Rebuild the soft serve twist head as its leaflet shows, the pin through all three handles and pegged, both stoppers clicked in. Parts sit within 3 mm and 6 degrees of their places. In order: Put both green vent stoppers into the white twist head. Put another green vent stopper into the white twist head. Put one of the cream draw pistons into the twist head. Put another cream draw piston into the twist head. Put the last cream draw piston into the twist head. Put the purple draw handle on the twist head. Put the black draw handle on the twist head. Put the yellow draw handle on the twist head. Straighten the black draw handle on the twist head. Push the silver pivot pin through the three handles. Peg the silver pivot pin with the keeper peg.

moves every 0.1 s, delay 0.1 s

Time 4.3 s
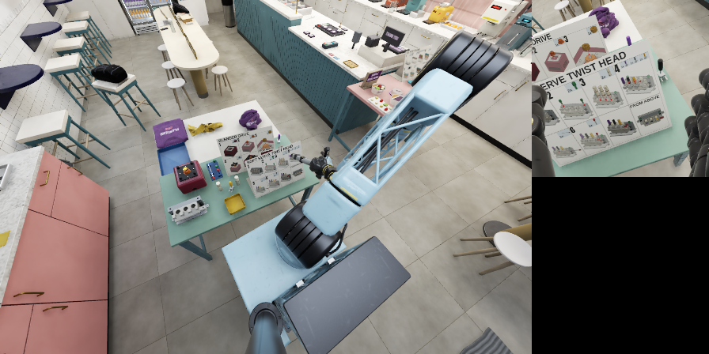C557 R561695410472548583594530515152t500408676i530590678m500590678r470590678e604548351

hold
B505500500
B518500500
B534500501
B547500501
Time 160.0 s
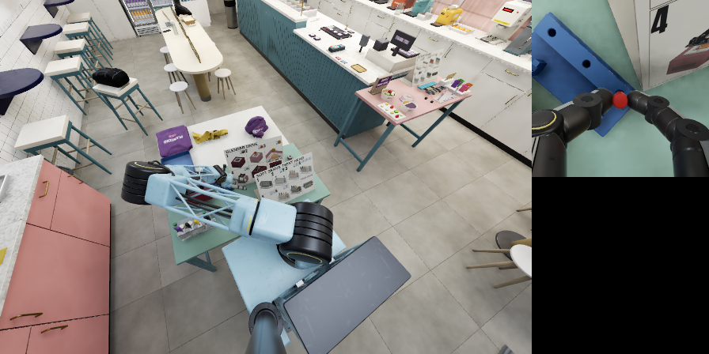C557 R434771413503594534600500492012t500481675i530623659m500516678r470624657e409615321

Rt500527486i500491507m500459475r500492506
Rt500528486i500491507r500492506
Rt500527487i500494505r500492506
Ri500497502m500460476r500492505
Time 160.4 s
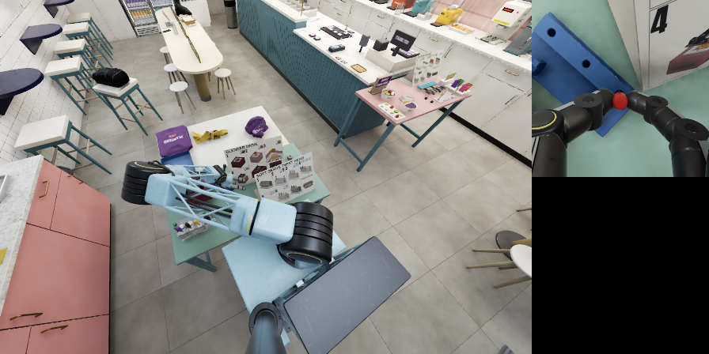C557 R434771413503594534600500492009t500483675i530611669m500514677r470614665e409615321

Rt500526487r500492505
R500499500i500498501r500492505
R500495500i500497502r500492505
R500490500i500497502m500461477r500492505
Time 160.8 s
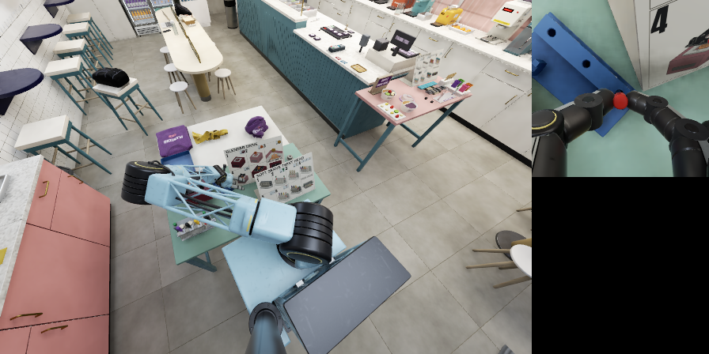C557 R434771413503594534600500492009t500483675i530608670m500514677r470605671e409615321

R500484500t500525488i500496502r500492504
R500480498i500499501
R497477490499499500500i500499500
R495477480498497500500i500499501r500498501e499475485
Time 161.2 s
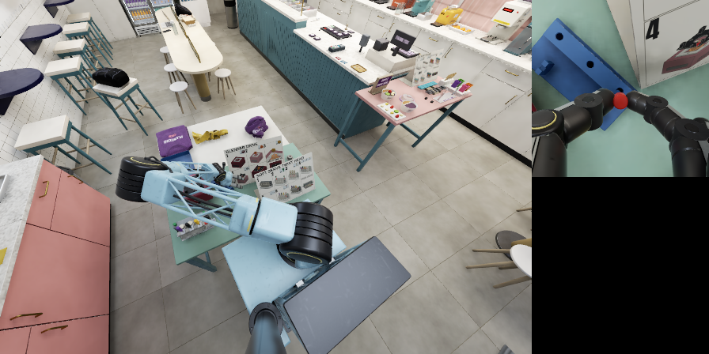C557 R434764412503594534600500492009t500483675i530605672m500514677r470596676e409609320

R494480474494492500500i500502499e501474489
R494484473490487499500
R495487477488484499500
R496488480488483500500
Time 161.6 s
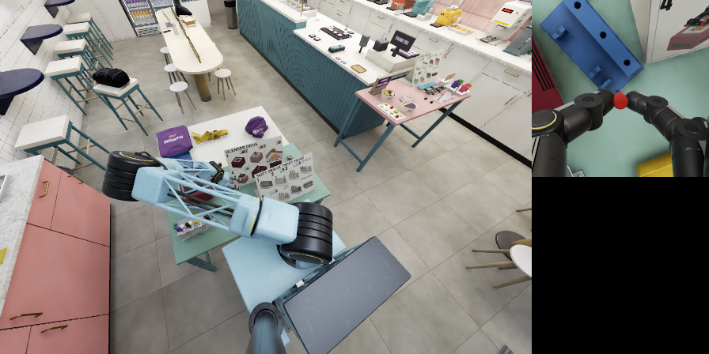C557 R431756402499597526600499505009t500483675i530605672m500514677r470595676e410599317

R496488479489482501500e507483509
R495488478489482501500e506484506
R495489478490482502500e505486504
R495489479491482503500e505487504
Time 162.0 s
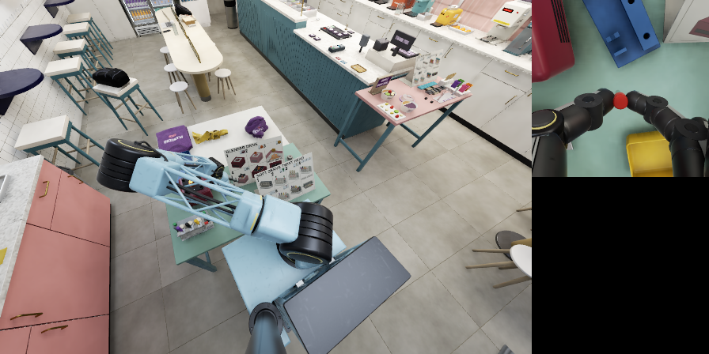C557 R429751392493599509595504532009t500483675i530606672m500514677r470595676e413589319

R495490478492481504500
R495489477493481504500
R495489476494481505500
R495489475496481506500e504487498
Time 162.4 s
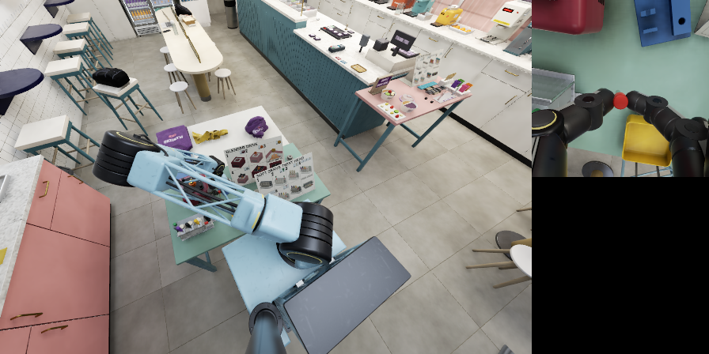C557 R427747382487599497582513555009t500483675i530606672m500514677r470595676e415584320

R495489475498481506500e502488493
R494490473500481506500
R494490473501481506500
R494490473503481506500
